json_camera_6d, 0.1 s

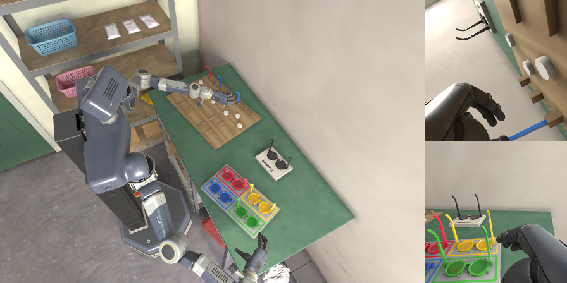R 152 425 1106, -20 -24 95, 86 -51 5, 96, tips 15 -12 123, 21 106 124, 4 106 125, -13 107 122, -28 104 102. L 124 -263 1574, 83 -29 47, -52 -71 48, 19, tips 15 -29 124, 24 -64 125, 6 -64 125, -10 -40 66, -21 -39 60. Base. Camera 1274, 0 -55 -83
{"right": {"position": [0.152, 0.425, 1.106], "rotation": [-0.476, -0.824, -0.307, 0.857, -0.513, 0.048], "gripper": 0.096, "thumb": [0.015, -0.012, 0.123], "index": [0.021, 0.106, 0.124], "middle": [0.004, 0.106, 0.125], "ring": [-0.013, 0.107, 0.122], "little": [-0.028, 0.104, 0.102]}, "left": {"position": [0.124, -0.263, 1.574], "rotation": [-0.195, 0.638, 0.745, -0.517, -0.712, 0.475], "gripper": 0.019, "thumb": [0.015, -0.029, 0.124], "index": [0.024, -0.064, 0.125], "middle": [0.006, -0.064, 0.125], "ring": [-0.010, -0.040, 0.066], "little": [-0.021, -0.039, 0.060]}, "base": [0.000, 0.000, 0.000]}

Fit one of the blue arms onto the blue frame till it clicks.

{"right": {"position": [0.152, 0.425, 1.106], "rotation": [-0.476, -0.824, -0.307, 0.857, -0.512, 0.048], "gripper": 0.096, "thumb": [0.015, -0.012, 0.123], "index": [0.021, 0.106, 0.124], "middle": [0.004, 0.106, 0.125], "ring": [-0.013, 0.107, 0.122], "little": [-0.028, 0.104, 0.102]}, "left": {"position": [0.134, -0.269, 1.591], "rotation": [-0.195, 0.638, 0.745, -0.518, -0.712, 0.474], "gripper": 0.019, "thumb": [0.015, -0.029, 0.124], "index": [0.024, -0.064, 0.125], "middle": [0.006, -0.064, 0.125], "ring": [-0.010, -0.040, 0.066], "little": [-0.021, -0.040, 0.060]}, "base": [0.000, 0.000, 0.000]}
